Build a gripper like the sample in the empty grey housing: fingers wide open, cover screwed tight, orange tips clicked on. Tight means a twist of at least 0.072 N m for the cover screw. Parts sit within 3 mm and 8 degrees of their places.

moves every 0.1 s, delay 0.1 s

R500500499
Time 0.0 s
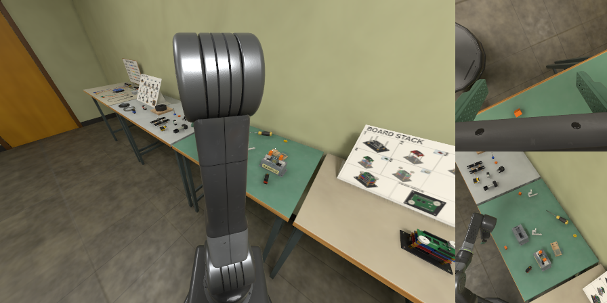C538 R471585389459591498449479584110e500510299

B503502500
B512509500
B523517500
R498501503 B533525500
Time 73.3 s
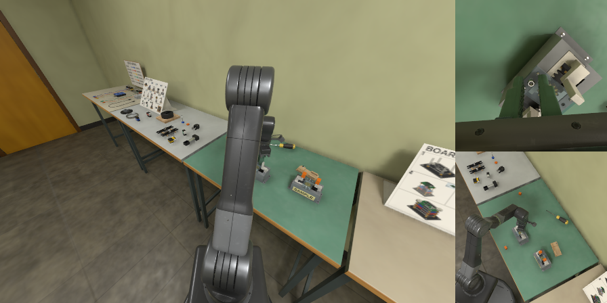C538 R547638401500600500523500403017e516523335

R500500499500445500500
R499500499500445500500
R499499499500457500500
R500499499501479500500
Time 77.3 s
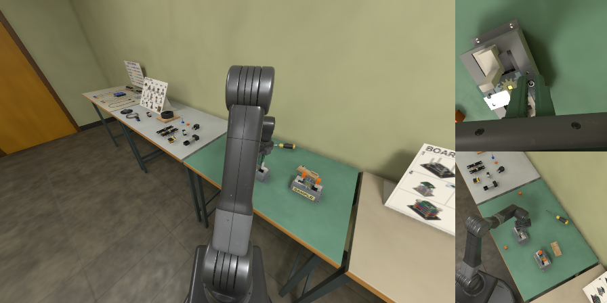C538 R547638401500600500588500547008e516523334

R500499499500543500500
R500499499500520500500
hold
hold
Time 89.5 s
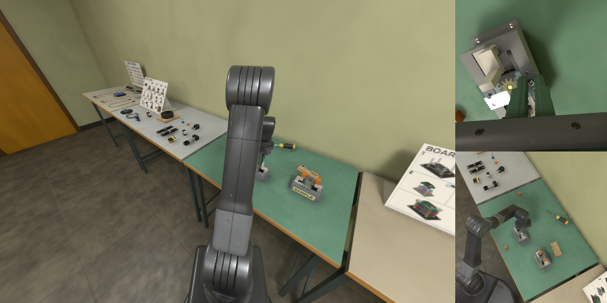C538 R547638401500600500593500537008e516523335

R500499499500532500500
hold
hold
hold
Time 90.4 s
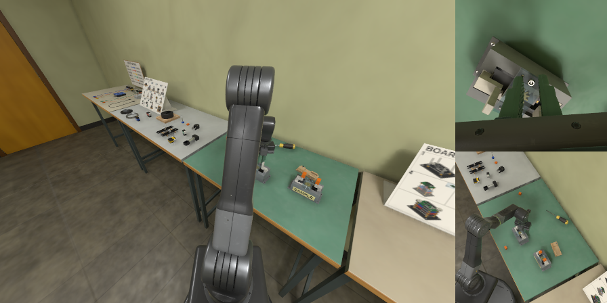C538 R547638401500600500600500499018e516523335

hold
hold
hold
R503491499501496499500
R508483500502489499503
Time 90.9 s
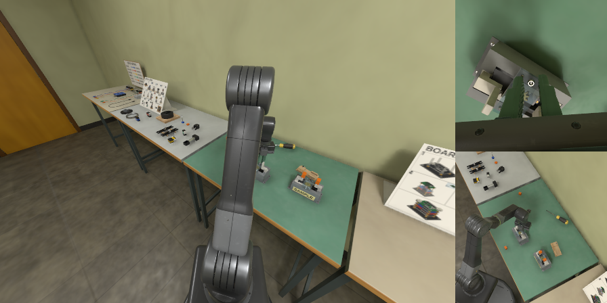C538 R547638401500600500600500500018e516523335

R520483501502478499500
R532488501501468499500
R538494502500464499500
R539497502500462499500
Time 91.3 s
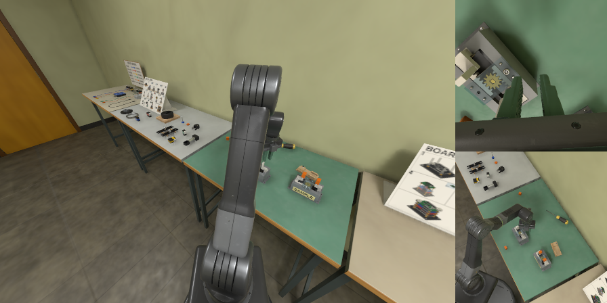C538 R558632402501600502593498537021e519523332

R539499501500461499500
R539500501500462498500
R538502501500462498500
R538503501500461498500
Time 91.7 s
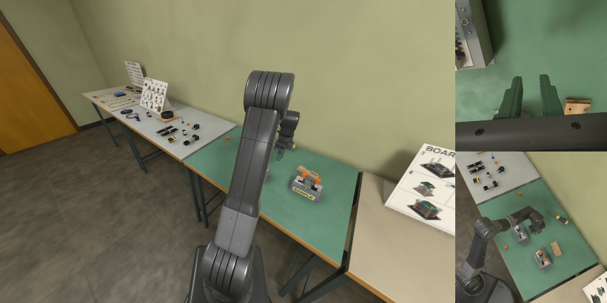C538 R575632403501600503558497582021e527526336

R538504501499461499500
R537505501499462499500
R536507502500462498500
R536508501500461498500
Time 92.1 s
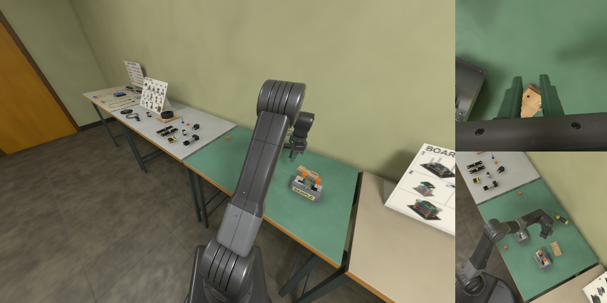C538 R594635404501600502496498600021e538534341

R535510501499461499500
R534514501499463499500
R527518500499467500500
R518521500498474501500
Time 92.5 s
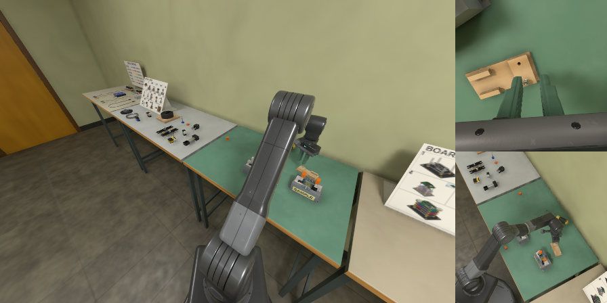C538 R607640405501600502448499586021e546540345

R509519499499485500500
R502514499
R499506499
hold
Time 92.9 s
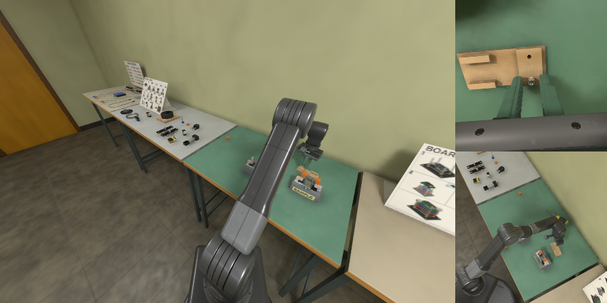C538 R611648405500600500433500574021e551546348

hold
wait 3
R498498499
hold
hold
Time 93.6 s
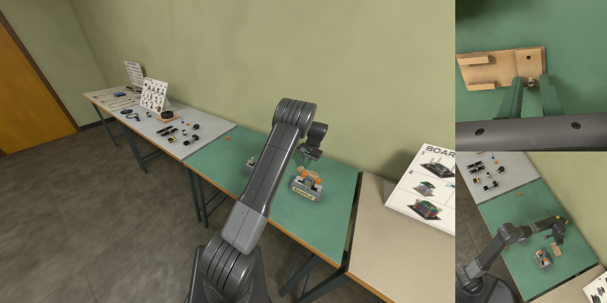C538 R611648405500600500433500575021e551546348

hold
R500499499
R500500499500500500479
hold
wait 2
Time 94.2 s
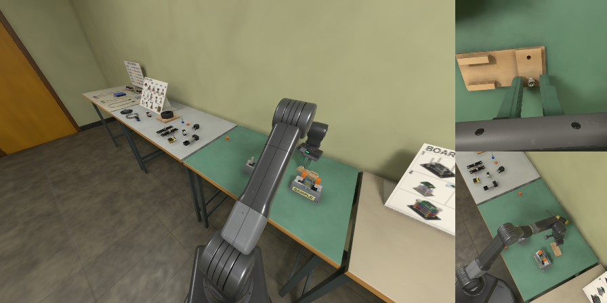C538 R611648405500600500433500575015e551547348

hold
hold
R499497499
R499490499500499500500
R497481499501495499500
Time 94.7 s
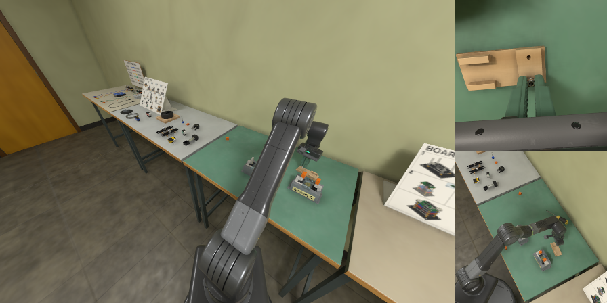C538 R611648405500600500433500574008e551546348

R488472498502480498500
R476467495502465497500
R467467493502455497500
R463470492501451497500
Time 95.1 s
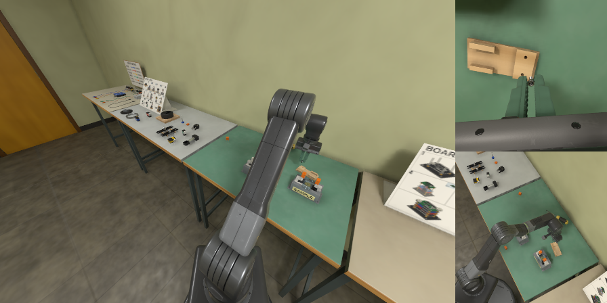C538 R604636404503600503411501545008e545539343

R462475492500450497500
R461478492500449497500
R460480492500449497500
R460482491500449496500
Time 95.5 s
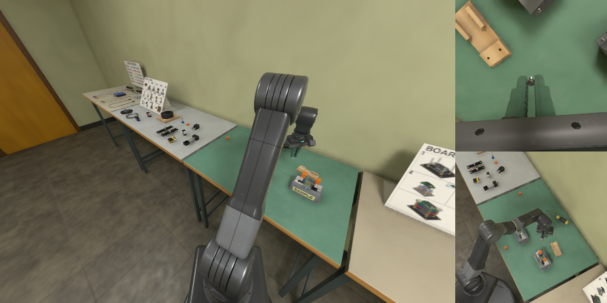C538 R588625401504600507405505470008e533527334

R461484491500449495500
R460486491500449495500
R460489491500449496500
R460491491499449496500
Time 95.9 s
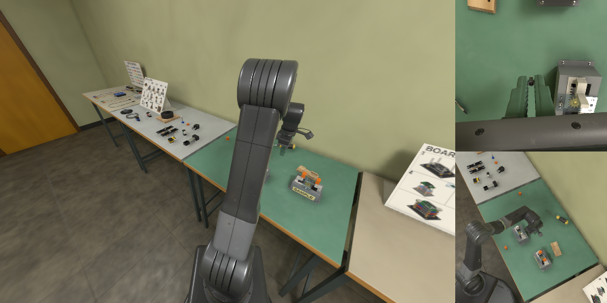C538 R570619397505599510454511412008e523519324

R460494492499449495500
R460497492499449495500
R461502491498449496500
R462507491497450497500
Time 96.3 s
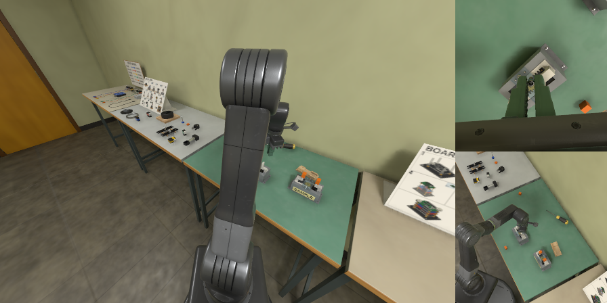C538 R553617394504599511529509405008e514515316

R464518491495450498500
R469529491494452498500
R480535493493464500500
R490532496494477501500
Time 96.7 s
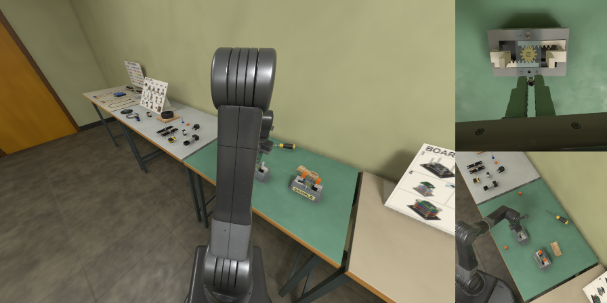C538 R539627390501600505585501448008e510514316

R496520498496488501500
hold
hold
hold
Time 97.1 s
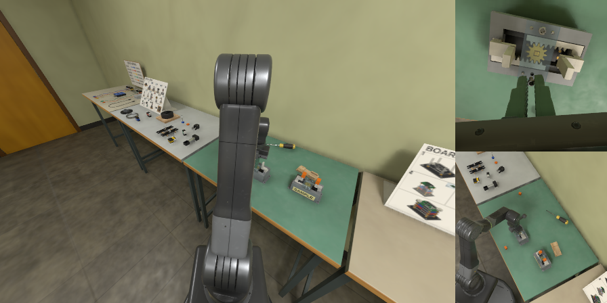C538 R537634390500600500592500462008e511517323

hold
hold
R500500499
R501500499
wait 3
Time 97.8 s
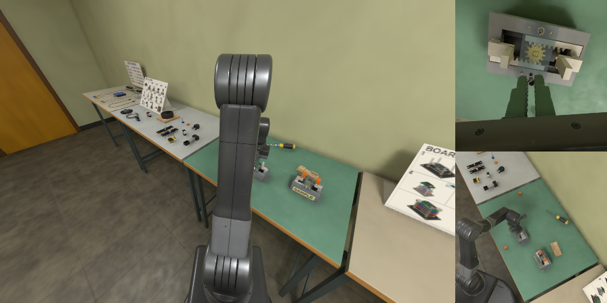C538 R538634390500600500592500461008e511517323

R499503499
R499506499
R500508499
R500507499
hold
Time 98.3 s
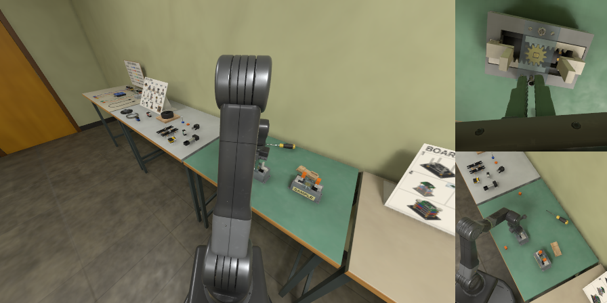C538 R538636390500600500592500461008e511518325

hold
hold
R500501499
R500502499500504500500
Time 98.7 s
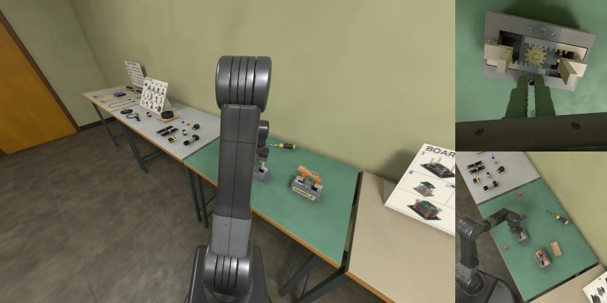C538 R538637390500600500592500461008e511518325

R500502499500523500500
R500502499500544500500
R500502499500554500500
R500502499500555500500
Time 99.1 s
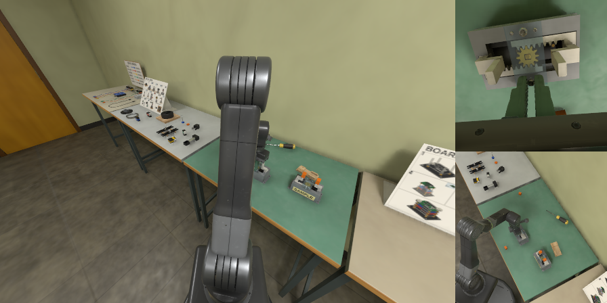C538 R538638390500600500559500419008e511518325

R500502499500555500500
R500502499500556500500
R500501499499556500500
R500501499499555500500
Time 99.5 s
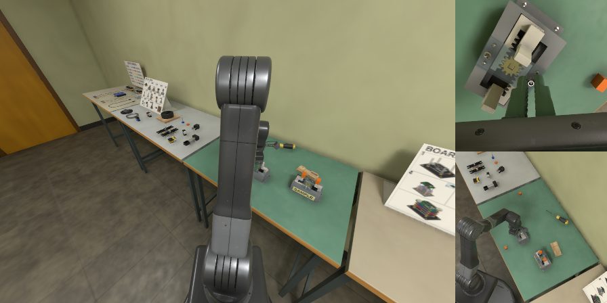C538 R538638390500600501490500401008e511518325

R500501499500555500500
R500501499500556500500
R500501498500556500500
R500501498500556500500
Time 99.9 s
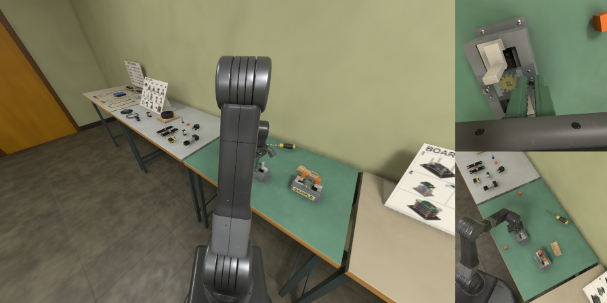C538 R538638390500600501414500449008e511518325

R500501498499556500500
R500501498499555500500
R500501498500555500500
R500501498500556500500
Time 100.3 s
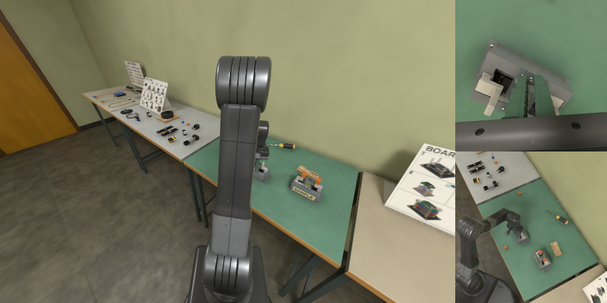C538 R538638390500600500402500519008e511518325

R499501498500556501500
R499501498500556501500
R499501498500556500500
R499501498499555500500
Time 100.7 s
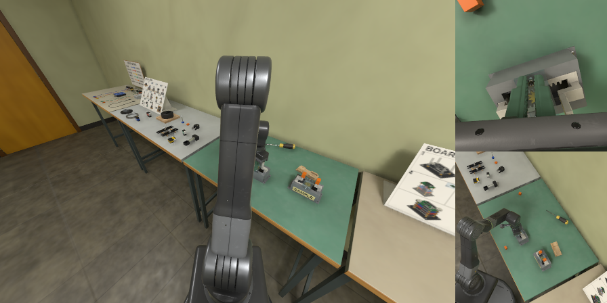C538 R538638390500600500449500586008e511518325

R499501499500555501500
R499501499500556501500
R499501499500556500500
R499501499500556500500
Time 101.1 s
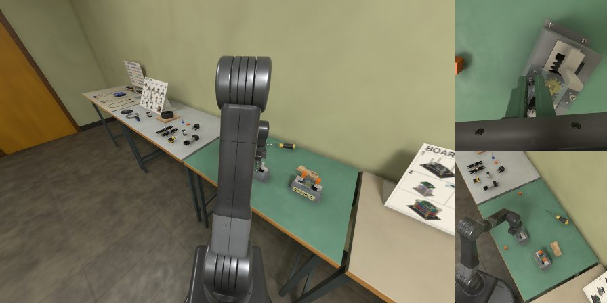C538 R538638390500600500529500596008e511518325

R499501499500555500500
R499501499500555500500
R499501499500556500500
R499501499500552500500
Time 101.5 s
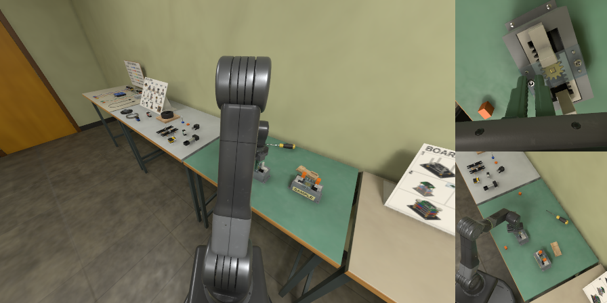C538 R538638390500600500590500543008e511518325

R499501499500533500500
hold
hold
hold
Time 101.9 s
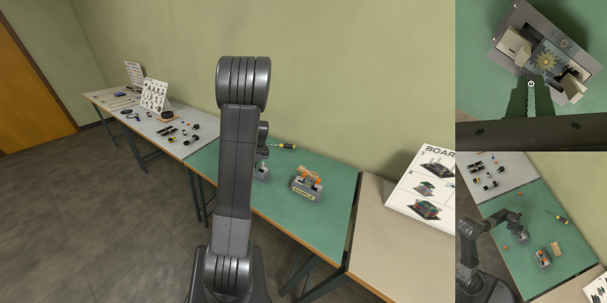C538 R538638390500600500600500505008e511518325

R500501499500500500510
R500501499500500500509
hold
hold
R499499499500488500500
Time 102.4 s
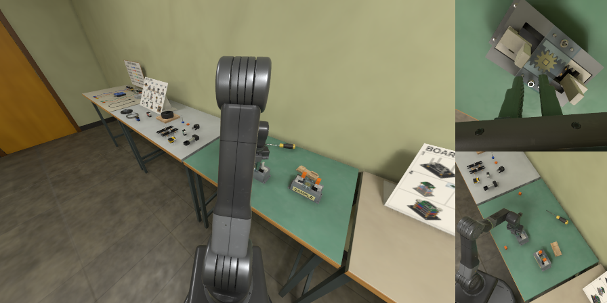C538 R538638390500600500600500505018e511518326

R499499499500466500500
R500499499500450500500
R500499499500445500500
R500500499500445500500
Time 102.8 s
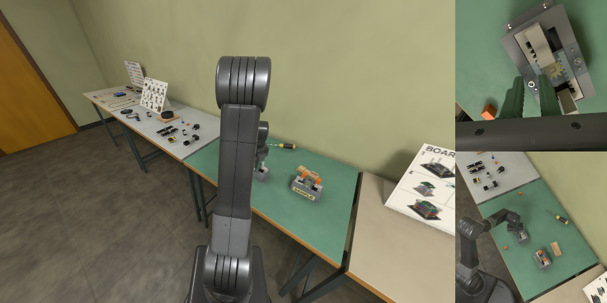C538 R538638390500600500583500556017e511518326

R499500499500445500500
R500499499500445500500
R500499499500444500500
R500499499500444500500
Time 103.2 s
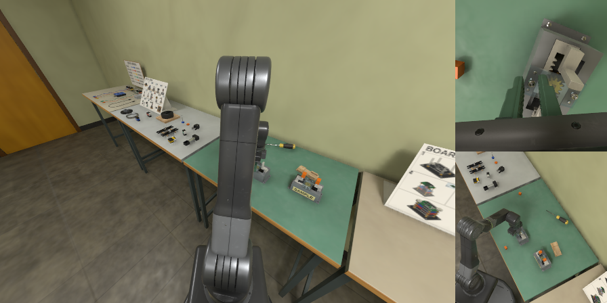C538 R538638390500600500513500599017e511518325

R499500499500445500500
R499500499500445500500
R500499499500445500500
R500499499500445500500
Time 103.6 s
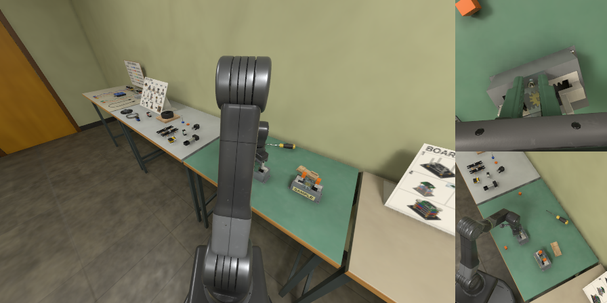C538 R538638390500600500435500576017e511518325

R500499499500445500500
R500500499500445500500
R500500499500445500500
R499499500500445500500
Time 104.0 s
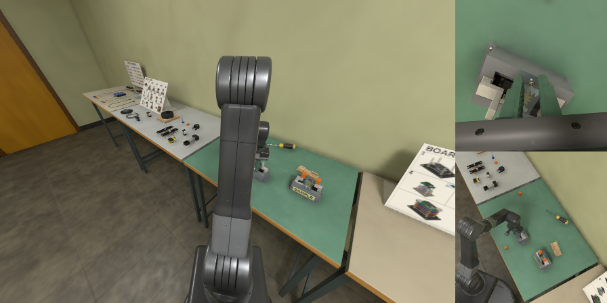C538 R538638390500600500400500503017e511518325

R499499500500444499500
R500500499500444499500
R500500499500445500500
R500499499500445500500
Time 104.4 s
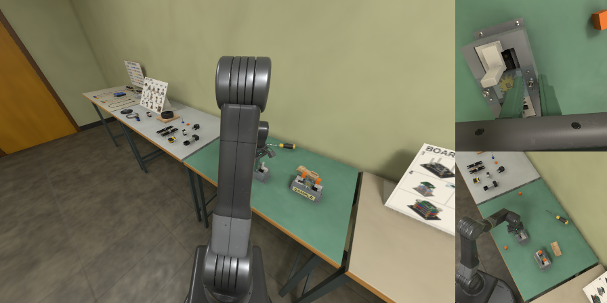C538 R538638390500600500431500427017e511518326

R500499499500445500500
R499499499500445500500
R499499499500445500500
R500499499500445500500
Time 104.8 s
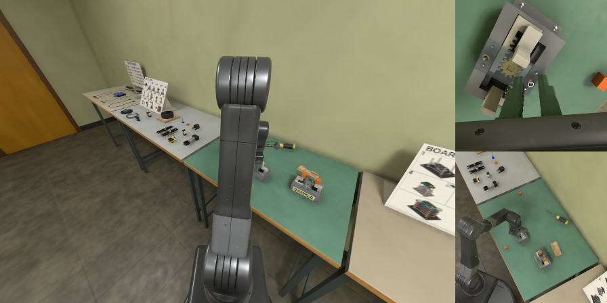C538 R538638390500600500508500400017e511518326

R500500499500445500500
R500500499501445500500
R500499499501444500500
R500499499500457500500
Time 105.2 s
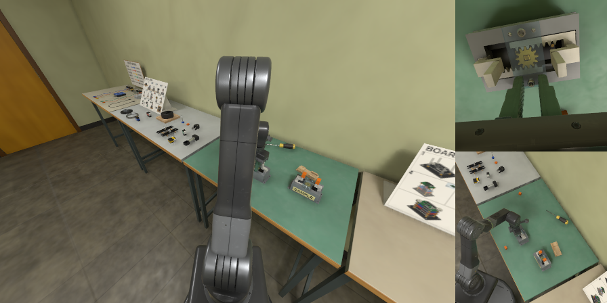C538 R538638390500600500579500439017e511518326

R499499499500480500500
R499500499500495500500
hold
R500499499500500500483
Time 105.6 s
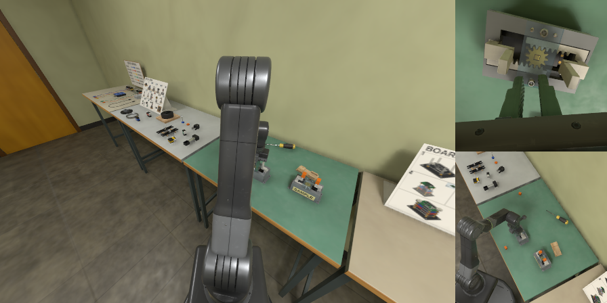C538 R538638390500600500593500464017e511518325

hold
hold
hold
hold
